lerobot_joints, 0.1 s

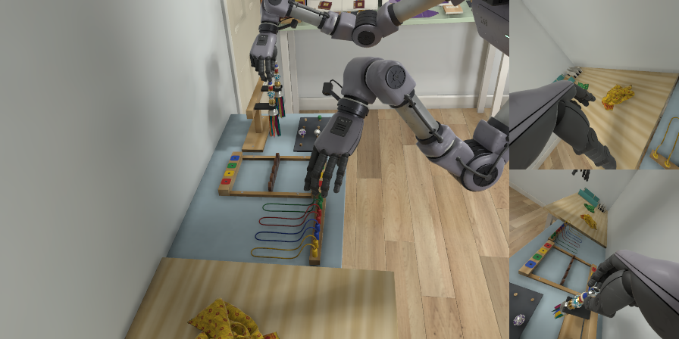R joints 49 26 64 55 -101 -64, 617 -395 276, 1 0 -100, 45 89 0, 18, tips 15 30 124, 22 64 125, 5 63 125, -11 40 66, -27 38 59. L joints 30 8 115 160 111 -147, 560 266 330, 9 0 -100, -67 -74 -7, 96, tips 15 12 123, 26 -105 124, 5 -106 125, -16 -106 122, -40 -102 103. Torso joints 599. Base. Camera 711 1066 934, 0 -82 -58, -99 8 -11
{"right_j1.pos": 48.9, "right_j2.pos": 25.8, "right_j3.pos": 64.4, "right_j4.pos": 54.9, "right_j5.pos": -101.2, "right_j6.pos": -63.6, "right_grip.pos": 19, "right_thumb_x.pos": 15.4, "right_thumb_y.pos": 30.3, "right_thumb_z.pos": 124.5, "right_index_x.pos": 21.9, "right_index_y.pos": 63.6, "right_index_z.pos": 125.4, "right_middle_x.pos": 5.0, "right_middle_y.pos": 63.5, "right_middle_z.pos": 125.4, "right_ring_x.pos": -11.3, "right_ring_y.pos": 40.2, "right_ring_z.pos": 66.0, "right_little_x.pos": -27.1, "right_little_y.pos": 37.6, "right_little_z.pos": 59.3, "left_j1.pos": 29.8, "left_j2.pos": 7.5, "left_j3.pos": 115.1, "left_j4.pos": 159.6, "left_j5.pos": 111.4, "left_j6.pos": -146.5, "left_grip.pos": 100, "left_thumb_x.pos": 15.0, "left_thumb_y.pos": 12.0, "left_thumb_z.pos": 123.1, "left_index_x.pos": 25.9, "left_index_y.pos": -105.4, "left_index_z.pos": 124.4, "left_middle_x.pos": 5.0, "left_middle_y.pos": -106.2, "left_middle_z.pos": 125.3, "left_ring_x.pos": -16.1, "left_ring_y.pos": -106.4, "left_ring_z.pos": 121.7, "left_little_x.pos": -39.7, "left_little_y.pos": -102.0, "left_little_z.pos": 103.2, "t1.pos": 598.7, "forward.pos": 0.0, "left.pos": 0.0, "turn_left.pos": 0.0}

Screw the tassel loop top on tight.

{"right_j1.pos": 50.8, "right_j2.pos": 25.3, "right_j3.pos": 61.1, "right_j4.pos": 54.6, "right_j5.pos": -102.8, "right_j6.pos": -67.2, "right_grip.pos": 19, "right_thumb_x.pos": 15.3, "right_thumb_y.pos": 29.9, "right_thumb_z.pos": 124.0, "right_index_x.pos": 22.3, "right_index_y.pos": 63.6, "right_index_z.pos": 125.4, "right_middle_x.pos": 5.0, "right_middle_y.pos": 63.4, "right_middle_z.pos": 125.5, "right_ring_x.pos": -11.3, "right_ring_y.pos": 40.2, "right_ring_z.pos": 66.1, "right_little_x.pos": -27.4, "right_little_y.pos": 37.7, "right_little_z.pos": 58.9, "left_j1.pos": 29.8, "left_j2.pos": 7.6, "left_j3.pos": 115.1, "left_j4.pos": 159.7, "left_j5.pos": 111.4, "left_j6.pos": -146.5, "left_grip.pos": 100, "left_thumb_x.pos": 15.0, "left_thumb_y.pos": 11.9, "left_thumb_z.pos": 123.1, "left_index_x.pos": 25.9, "left_index_y.pos": -105.4, "left_index_z.pos": 124.4, "left_middle_x.pos": 5.0, "left_middle_y.pos": -106.2, "left_middle_z.pos": 125.3, "left_ring_x.pos": -16.1, "left_ring_y.pos": -106.4, "left_ring_z.pos": 121.6, "left_little_x.pos": -39.7, "left_little_y.pos": -102.0, "left_little_z.pos": 103.2, "t1.pos": 598.7, "forward.pos": 0.0, "left.pos": -0.1, "turn_left.pos": 0.0}
